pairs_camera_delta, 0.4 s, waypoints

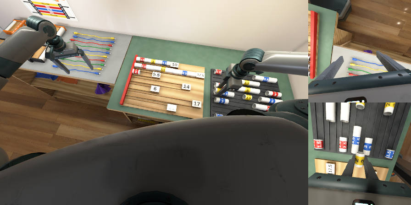R 393 -72 720, 0 38 92, -19 91 -37, 32. L -446 -199 715, 0 38 92, -98 19 -8, 128. Base. Head -12 68. Camera 1534, 0 -38 -93

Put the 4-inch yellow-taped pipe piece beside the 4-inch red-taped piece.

R: position x=-158 y=-55 z=+23 rotation rx=+0.1 ry=-0.1 rz=+0.0 grip=-10 | L: position x=+0 y=+0 z=+0 | head pan=+0.2 tilt=+0.0
